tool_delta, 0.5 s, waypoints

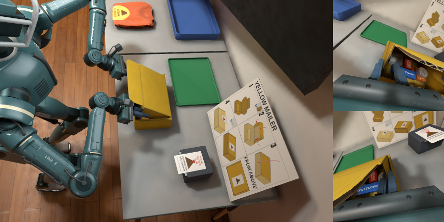R 24 951 563, 85 52 11, 7 9 -99, 2. L -28 944 770, 84 53 12, 21 -10 -97, 30. Base. Camera 1060, 10 85 52, 99 -12 0

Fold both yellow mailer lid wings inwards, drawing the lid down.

R499500501500499500498 L510466469483486516513 B500500500
